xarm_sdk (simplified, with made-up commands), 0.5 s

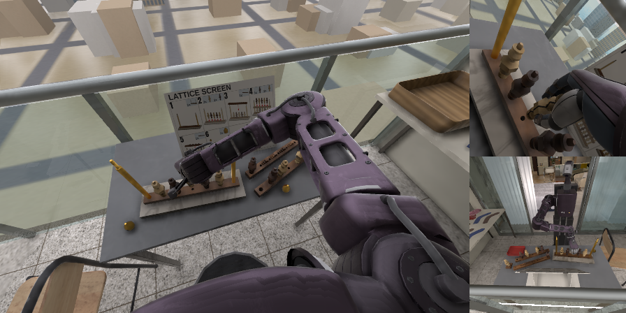R 428 65 111, 0 0 -100, 89 45 0, 26, tips 12 20 105, 18 59 106, 3 59 105, -11 64 103, -23 62 92. Base. Head -15 54. Camera 122 -20 623, 56 -15 -81, -25 -97 0
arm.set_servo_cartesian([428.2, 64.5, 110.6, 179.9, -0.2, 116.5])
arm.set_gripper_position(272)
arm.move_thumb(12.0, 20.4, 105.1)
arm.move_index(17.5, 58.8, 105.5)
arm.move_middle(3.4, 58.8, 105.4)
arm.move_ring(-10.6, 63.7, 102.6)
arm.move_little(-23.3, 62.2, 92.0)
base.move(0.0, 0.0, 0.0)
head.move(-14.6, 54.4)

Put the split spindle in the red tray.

arm.set_servo_cartesian([496.3, 44.1, 223.0, 180.2, 2.8, 116.0])
arm.set_gripper_position(128)
arm.move_thumb(14.1, 34.1, 100.5)
arm.move_index(17.6, 52.7, 104.1)
arm.move_middle(3.3, 53.3, 103.3)
arm.move_little(-22.9, 61.6, 91.3)
base.move(-0.1, 0.0, 0.0)
